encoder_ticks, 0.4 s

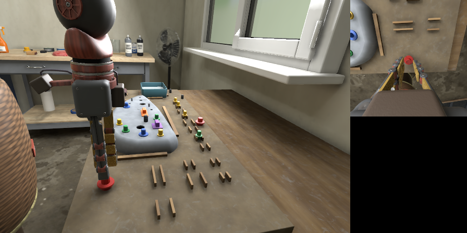R joints 41 3 47 112 3 19 -20, 319 -247 79, 0 2 -100, -40 -92 -2, 28. Torso joints 270. Base. Camera 235 -587 326, 56 73 -39, 81 -59 5
2517,2081,2584,3317,2080,2263,1816,28,270,0,0,2048

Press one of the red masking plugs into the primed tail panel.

2515,2081,2586,3317,2061,2258,1834,28,270,0,0,2048
